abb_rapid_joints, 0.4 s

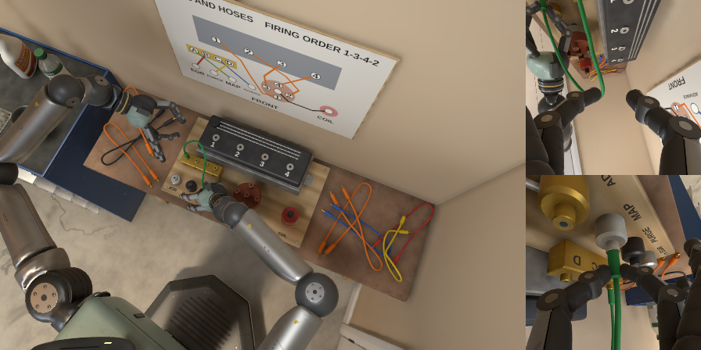R joints 92 7 -104 94 -39 -6 15, 506 212 86, 15 59 -79, -95 31 5, 5, tips 0 -10 143, 23 78 145, 0 12 145, -23 78 145. L joints 101 75 -80 94 -69 36 -52, 575 328 315, 33 -69 -64, 94 18 29, 26, tips 0 23 145, 23 -100 131, 0 -21 147, -23 -101 131. Torso joints 701. Base. Camera 359 -139 1309, 24 18 -96, 59 -81 0
T_ROB_R: MoveAbsJ [92.3,6.6,-104.4,94.0,-38.6,-6.0,14.6], vmax, fine, tool0;
T_ROB_R: g_MoveTo 4.8;
T_ROB_R: Set_thumb [0.0,-10.2,142.7];
T_ROB_R: Set_index [23.0,77.6,145.0];
T_ROB_R: Set_middle [0.0,12.3,145.2];
T_ROB_R: Set_ring [-23.0,77.7,145.1];
T_ROB_L: MoveAbsJ [100.8,74.9,-79.7,94.3,-68.7,36.4,-52.4], vmax, fine, tool0;
T_ROB_L: g_MoveTo 25.8;
T_ROB_L: Set_thumb [0.0,23.0,144.8];
T_ROB_L: Set_index [23.0,-100.3,131.3];
T_ROB_L: Set_middle [0.0,-20.5,146.9];
T_ROB_L: Set_ring [-23.0,-100.6,131.0];
Set_torso [701.1];
Set_base [0.0,0.0,0.0];

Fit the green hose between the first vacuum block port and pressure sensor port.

T_ROB_R: MoveAbsJ [92.2,6.3,-104.6,93.8,-38.5,-6.2,14.5], vmax, fine, tool0;
T_ROB_R: g_MoveTo 5.9;
T_ROB_R: Set_thumb [0.0,-11.4,142.8];
T_ROB_R: Set_index [23.0,77.3,145.2];
T_ROB_R: Set_middle [0.0,12.4,146.4];
T_ROB_R: Set_ring [-23.0,78.1,144.6];
T_ROB_L: MoveAbsJ [100.8,75.0,-79.6,94.4,-68.7,36.4,-52.4], vmax, fine, tool0;
T_ROB_L: g_MoveTo 25.4;
T_ROB_L: Set_index [23.0,-102.6,129.1];
T_ROB_L: Set_middle [0.0,-21.1,146.8];
T_ROB_L: Set_ring [-23.0,-103.3,128.4];
